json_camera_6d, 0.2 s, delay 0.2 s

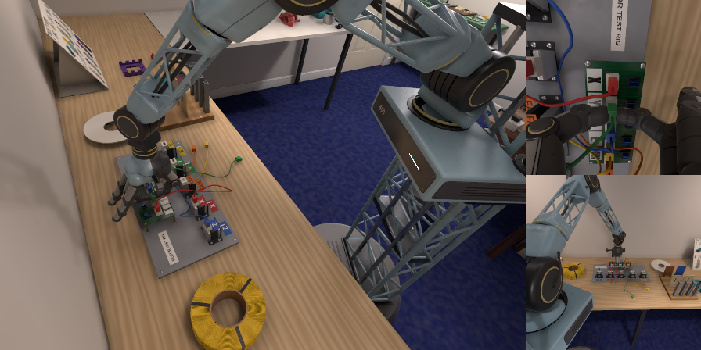R -324 67 841, -17 70 69, -85 26 -46, 5, tips 0 -17 157, 30 103 173, 0 11 160, -30 103 174. Base. Camera 762, 12 -68 -72
{"arm": {"position": [-0.324, 0.067, 0.841], "rotation": [0.505, 0.662, -0.554, -0.847, 0.257, -0.465], "gripper": 0.005, "thumb": [0.000, -0.017, 0.157], "index": [0.030, 0.103, 0.173], "middle": [0.000, 0.011, 0.160], "ring": [-0.030, 0.103, 0.174]}, "base": [0.000, 0.000, 0.000]}

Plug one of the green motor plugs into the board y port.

{"arm": {"position": [-0.325, 0.077, 0.852], "rotation": [0.506, 0.661, -0.554, -0.847, 0.259, -0.464], "gripper": 0.000, "thumb": [0.000, 0.002, 0.146], "index": [0.030, 0.108, 0.170], "middle": [0.000, -0.018, 0.139], "ring": [-0.030, 0.108, 0.170]}, "base": [0.000, 0.000, 0.000]}
